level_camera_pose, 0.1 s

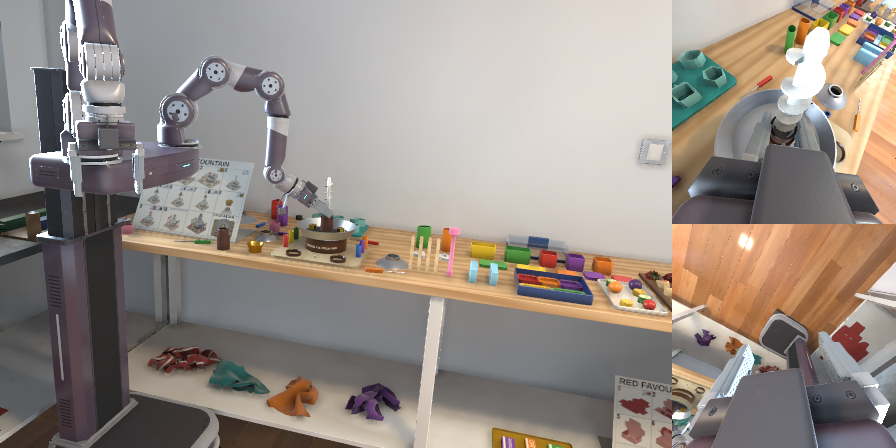R -414 201 940, 0 100 0, -87 0 -49, 94. L -7 397 1677, 79 57 22, 26 1 -96, 35. Base. Camera 1337, 1 25 97, 100 -6 0
R396550485500600500413500451094 L498599669579557522526501404035 B500500500

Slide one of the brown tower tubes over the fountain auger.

L498599669579557522526501404048
